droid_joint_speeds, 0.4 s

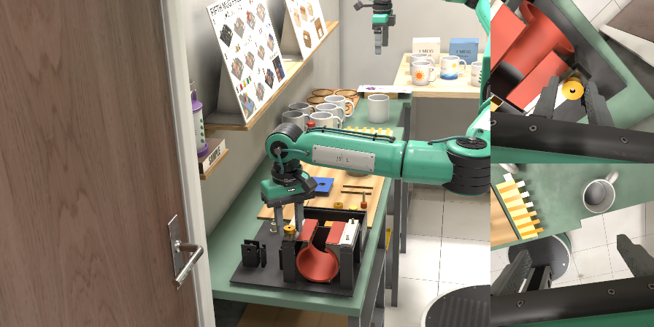R joints 137 64 -121 104 112 -97 37, 516 -397 307, 0 0 -100, 0 -100 0, 110. L joints 90 84 -85 83 90 -94 130, 506 670 145, 0 -1 -100, 76 65 -1, 34. Torso joints 565. Base. Camera 69 1851 849, 38 -84 -39, -92 -38 -7

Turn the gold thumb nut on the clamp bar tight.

[0.00, 0.00, 0.00, 0.00, 0.00, 0.00, 0.00, 0.00, -0.02, 0.00, 0.02, -0.01, 0.00, -0.01, 0.34, 0.69, 0.000, 0.000, 0.000, 0.000]
